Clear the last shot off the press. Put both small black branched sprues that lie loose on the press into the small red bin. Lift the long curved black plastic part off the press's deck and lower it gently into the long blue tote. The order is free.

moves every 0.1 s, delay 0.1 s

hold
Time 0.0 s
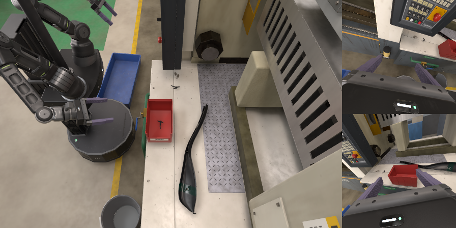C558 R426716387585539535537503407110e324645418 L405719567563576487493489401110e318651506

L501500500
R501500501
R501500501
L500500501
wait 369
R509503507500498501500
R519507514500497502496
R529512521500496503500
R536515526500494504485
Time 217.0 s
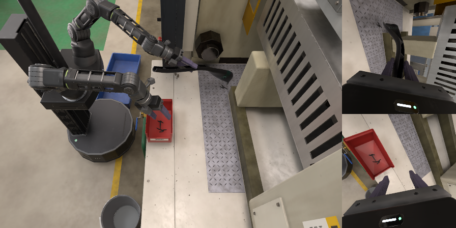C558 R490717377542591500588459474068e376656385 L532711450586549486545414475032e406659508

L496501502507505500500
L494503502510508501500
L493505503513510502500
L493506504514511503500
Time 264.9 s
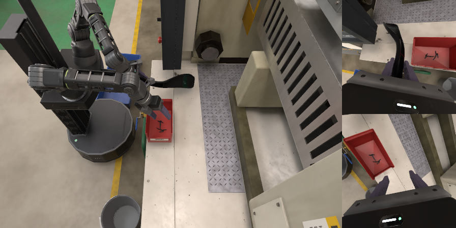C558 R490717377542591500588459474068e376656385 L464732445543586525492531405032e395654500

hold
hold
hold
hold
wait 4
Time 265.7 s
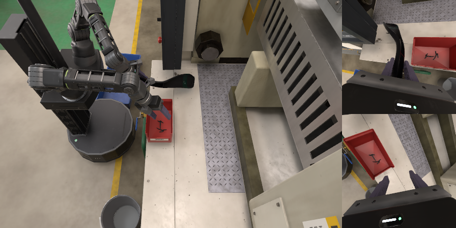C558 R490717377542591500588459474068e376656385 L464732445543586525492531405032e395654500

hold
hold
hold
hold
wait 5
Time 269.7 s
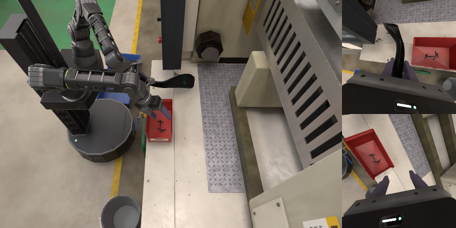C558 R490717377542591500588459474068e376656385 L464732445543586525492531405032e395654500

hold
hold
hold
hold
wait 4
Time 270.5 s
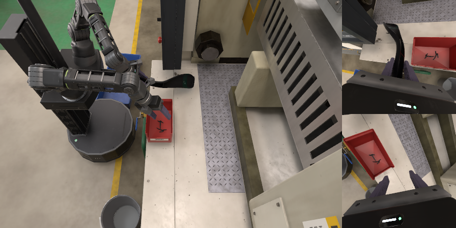C558 R490717377542591500588459474068e376656385 L464732445543586525492531405032e395654500

hold
hold
hold
hold
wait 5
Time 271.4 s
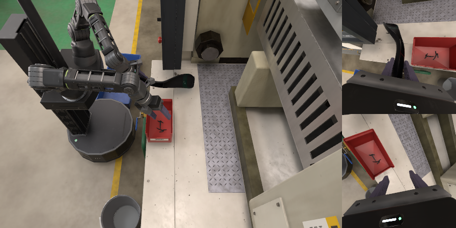C558 R490717377542591500588459474068e376656385 L464732445543586525492531405032e395654500

hold
hold
hold
hold
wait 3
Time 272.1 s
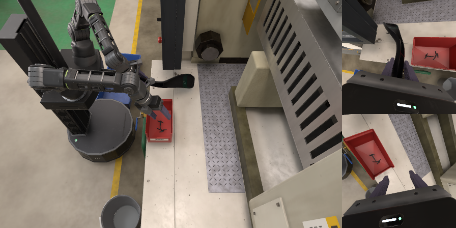C558 R490717377542591500588459474068e376656385 L464732445543586525492531405032e395654500

hold
hold
hold
hold
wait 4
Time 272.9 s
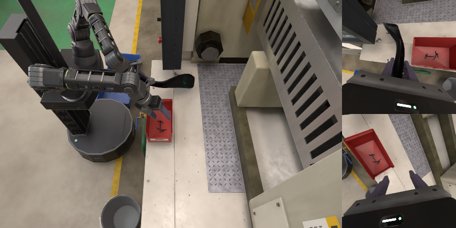C558 R490717377542591500588459474068e376656385 L464732445543586525492531405032e395654500

hold
hold
hold
hold
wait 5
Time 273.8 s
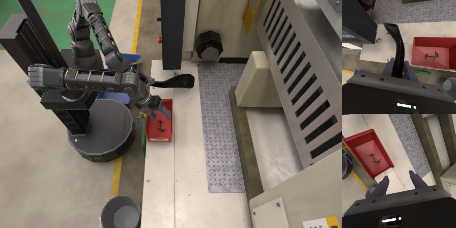C558 R490717377542591500588459474068e376656385 L464732445543586525492531405032e395654500

hold
hold
hold
hold
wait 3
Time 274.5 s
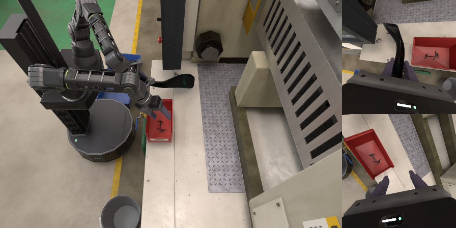C558 R490717377542591500588459474068e376656385 L464732445543586525492531405032e395654500

hold
hold
hold
hold
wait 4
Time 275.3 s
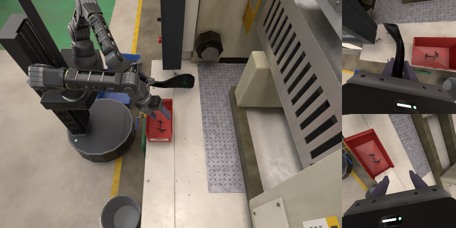C558 R490717377542591500588459474068e376656385 L464732445543586525492531405032e395654500

hold
hold
hold
hold
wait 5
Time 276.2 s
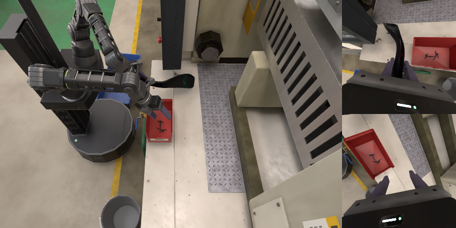C558 R490717377542591500588459474068e376656385 L464732445543586525492531405032e395654500

hold
hold
hold
hold
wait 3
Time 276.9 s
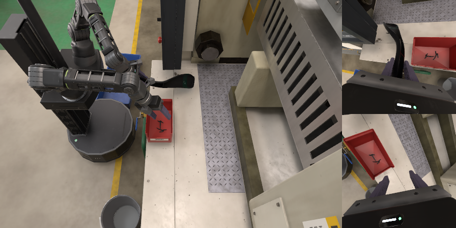C558 R490717377542591500588459474068e376656385 L464732445543586525492531405032e395654500

hold
hold
hold
hold
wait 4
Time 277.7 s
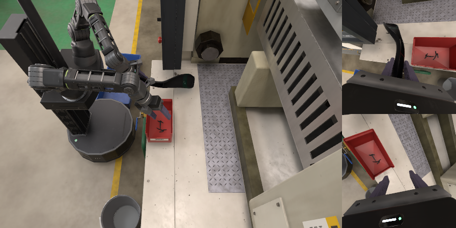C558 R490717377542591500588459474068e376656385 L464732445543586525492531405032e395654500

hold
hold
hold
hold
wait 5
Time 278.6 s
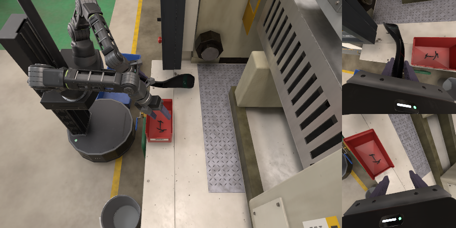C558 R490717377542591500588459474068e376656385 L464732445543586525492531405032e395654500

hold
hold
hold
hold
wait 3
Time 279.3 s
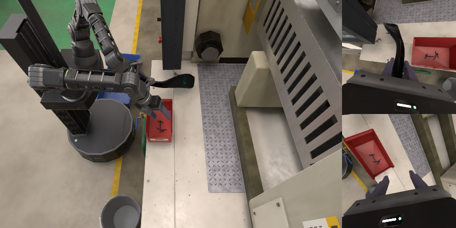C558 R490717377542591500588459474068e376656385 L464732445543586525492531405032e395654500

hold
hold
hold
hold
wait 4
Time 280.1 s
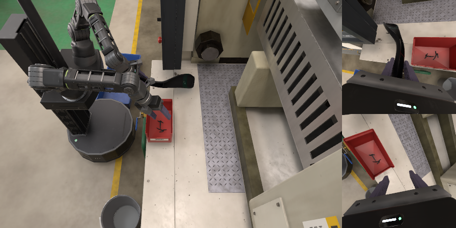C558 R490717377542591500588459474068e376656385 L464732445543586525492531405032e395654500

hold
hold
hold
hold
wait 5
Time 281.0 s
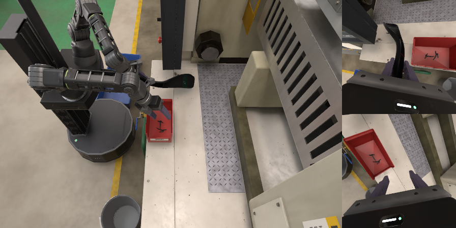C558 R490717377542591500588459474068e376656385 L464732445543586525492531405032e395654500

hold
hold
hold
hold
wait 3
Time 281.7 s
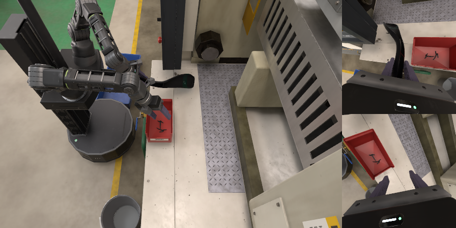C558 R490717377542591500588459474068e376656385 L464732445543586525492531405032e395654500

hold
hold
hold
hold
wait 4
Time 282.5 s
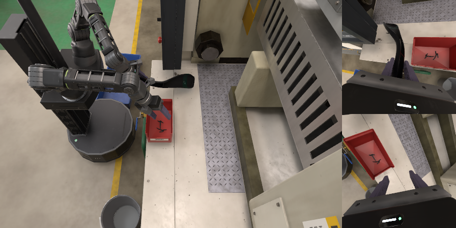C558 R490717377542591500588459474068e376656385 L464732445543586525492531405032e395654500

hold
hold
hold
hold
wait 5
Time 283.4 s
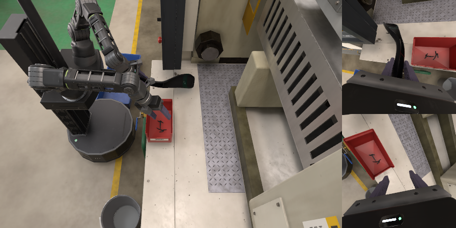C558 R490717377542591500588459474068e376656385 L464732445543586525492531405032e395654500

hold
hold
hold
hold
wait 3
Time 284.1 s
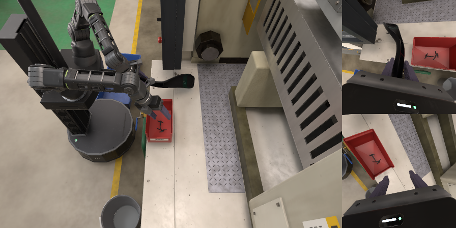C558 R490717377542591500588459474068e376656385 L464732445543586525492531405032e395654500

hold
hold
hold
hold
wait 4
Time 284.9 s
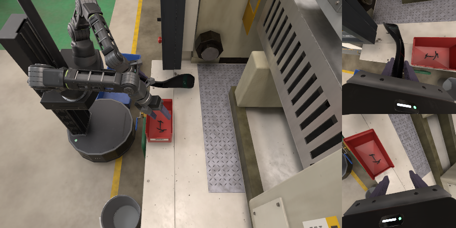C558 R490717377542591500588459474068e376656385 L464732445543586525492531405032e395654500

hold
hold
hold
hold
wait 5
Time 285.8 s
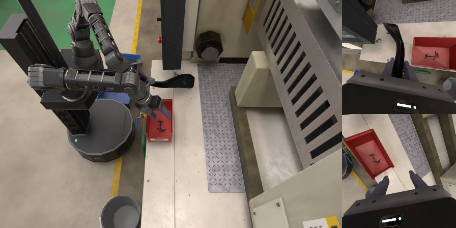C558 R490717377542591500588459474068e376656385 L464732445543586525492531405032e395654500

hold
hold
hold
hold
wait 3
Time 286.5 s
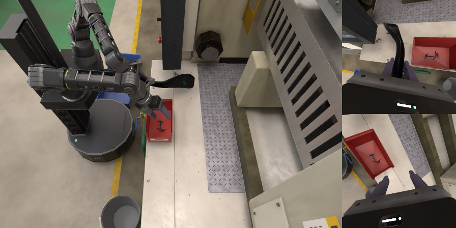C558 R490717377542591500588459474068e376656385 L464732445543586525492531405032e395654500

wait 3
L498497501
L490493499499501499500
L479488496497503499500
L467482494495503500500
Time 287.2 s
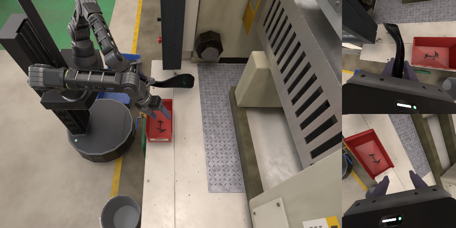C558 R490717377542591500588460474068e376656385 L462731444544587523491530405032e392651503

L458479494494503501500
L453478495494503501500
L451478496494502502500
L450479499494500503500
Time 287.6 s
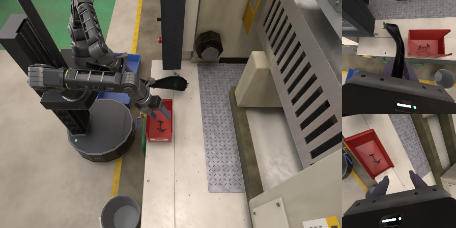C558 R489717377542591500588460474068e377656385 L443722442543589513486520403032e384644512

L450480502495499503500
L450480505495499503500
L450480510495498504500
L452481517496496504500
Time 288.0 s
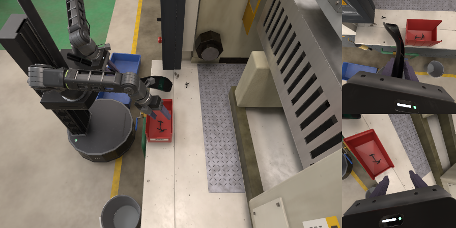C558 R489717377542591500588460474068e377656385 L422714443537593505486511401032e375639523

L456483524497495503500
L465487535498492502500
L476491545499490501500
L488496552501489500500
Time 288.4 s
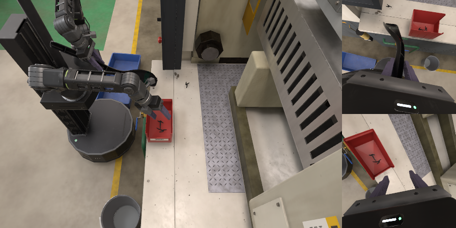C558 R489717377542591500588460474068e377656385 L405708455532595503496505400032e365637538

L498500552502489499500
L503502539502492499500
L504502525502495499500
L504502518502496499500
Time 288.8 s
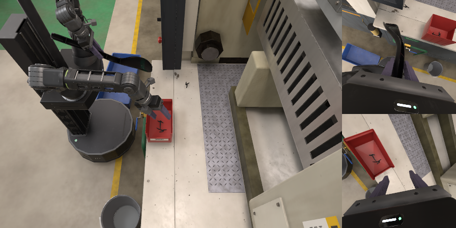C558 R489717377542591500588459474068e377656385 L404708474532595508509506401032e359638550

L503502518502496499500
L503502518502497499500
L504502518502497499500e491501505
L507505528503494500500e485502506
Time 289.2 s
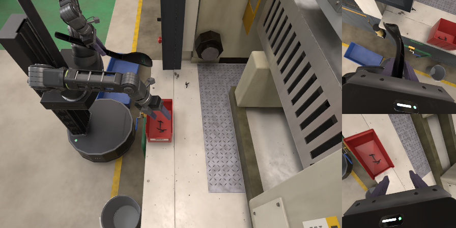C558 R490717377542591500588459474068e377656385 L406710480532594512514508401032e358639552

L512511543505491500500e481503509
L514515550505490500500
L515516549505490500500
L515517548505491500500
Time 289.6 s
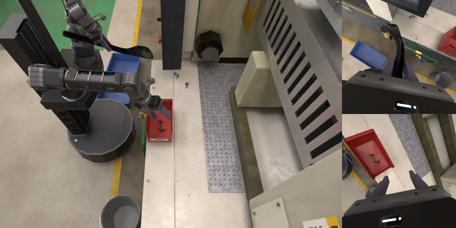C558 R489717377542591500588459474068e377656385 L412715499529594521526513404032e349641557

L515519548506491500500
L515520548505491500500
L514522546504491501500
R501503508501500500500 L513523546504492501500
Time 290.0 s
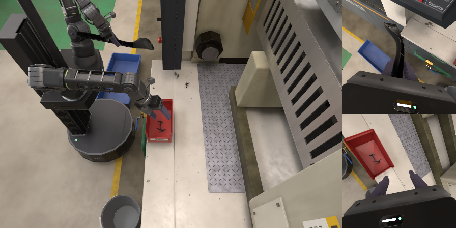C558 R490717377542591500588459474068e377656385 L420725519524592530538519410032e346641558

R504508517503500501500 L512524546504492501500
R507513529505501502500 L511526545504493501500
R510518539506501503497 L509528544503493501500
R512521545507501503500 L507528544502494500500
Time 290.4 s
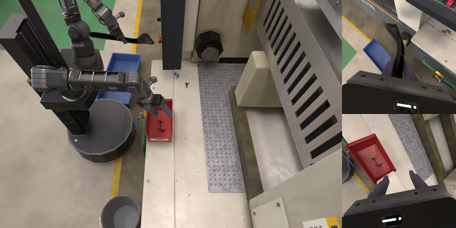C558 R492721384541591504588462472068e379657384 L425735536519591536547524415032e348641558

R512521546508501503500 L506529543502494500500
R512521547508501503496 L504529543502494501500
R512522546508501503497 L502530542502494501500
R512521547508501503500 L500531542502495500500
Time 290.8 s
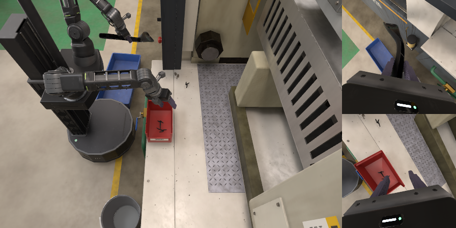C558 R499732406535592515589471466062e392665384 L428750557514591539554526420032e355641558

R512521547508502503500 L498531542501495499500
R512521546508502502500 L496530542501496499500
R512521546508501502500 L493530542501496499500
R512521546509501502500 L491530541501496498500
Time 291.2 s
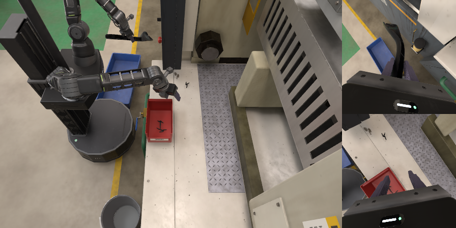C558 R505742427531592525590480460062e404672387 L428764576512591540559525423032e362642560

R513521546509501502497 L489530541501496498500
R513522546508501502500 L486530541501496498500
R513522546508502501500 L484529541502497498500
R513522545508502501500 L481528540502497497500
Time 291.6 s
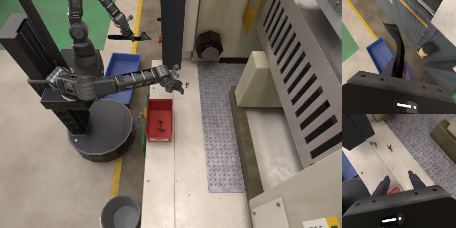C558 R511752447528589536590489457062e415682393 L423778594513591540563523426032e370645564

R513522544508501501500 L479527540501497497500
R513523544508501501500 L477527539501497497500
R513523543507502501500 L475526538502497497500
R513525540506501500500 L474525536502497496500
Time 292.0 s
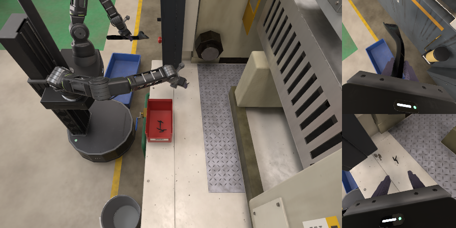C558 R517763467527585546589497454059e424693402 L415790611517590540566520428032e377651572

R512527536505501500500 L474524534501498496500
R510524526504501500500 L478519528501498497500
R507519516 L483512520501498498500
R504511507 L490505511
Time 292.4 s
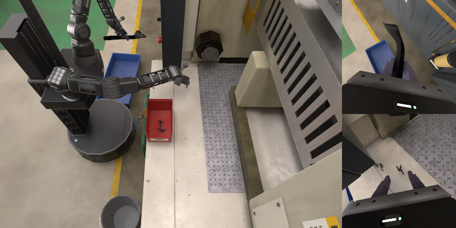C558 R523774481526582551588501453059e430703411 L405800624521589541569516429032e375658582

R501503502 L495501503
L498498500502500499500
hold
hold
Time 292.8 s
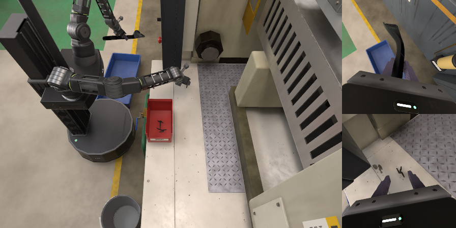C558 R523776483527582551588500453059e430704411 L404801626522588542569516430032e374659583

hold
hold
hold
R499499498 L500498498501500500500
hold
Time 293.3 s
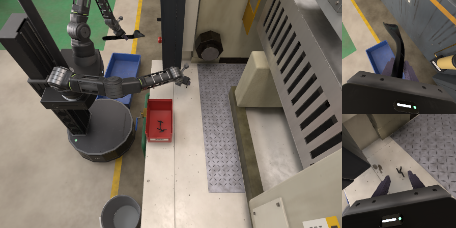C558 R523776483527582551588500453059e430704411 L404801626521588542569516430032e375659583

R499498498 L500498499
hold
R499499499
hold
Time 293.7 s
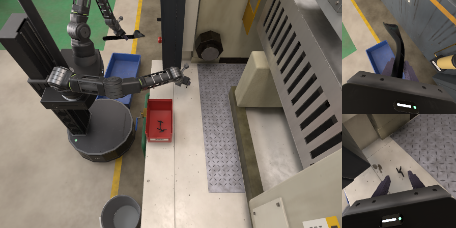C558 R523776482527582551588500453059e430704411 L404801626521588542569516430032e375659583

hold
hold
hold
hold
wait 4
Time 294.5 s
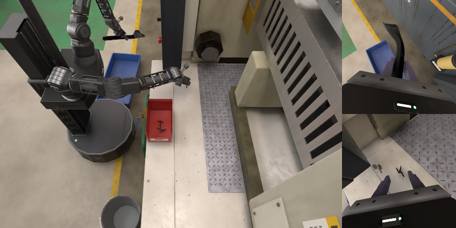C558 R523776482527582551588500453059e430704411 L404801626521588542569516430032e375659583

hold
hold
hold
hold
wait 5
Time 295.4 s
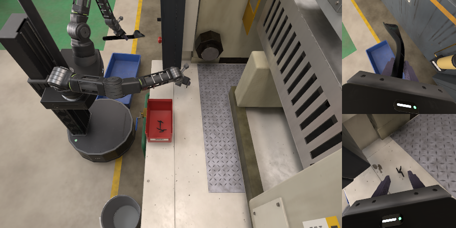C558 R523776482527582551588500453059e430704411 L404801626521588542569516430032e375659583

hold
hold
hold
hold
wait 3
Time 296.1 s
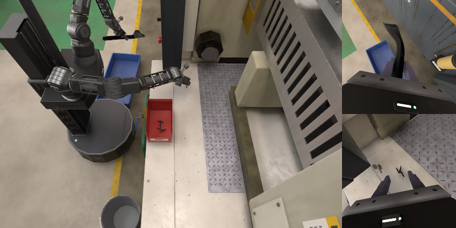C558 R523776482527582551588500453059e430704411 L404801626521588542569516430032e375659583

hold
hold
hold
hold
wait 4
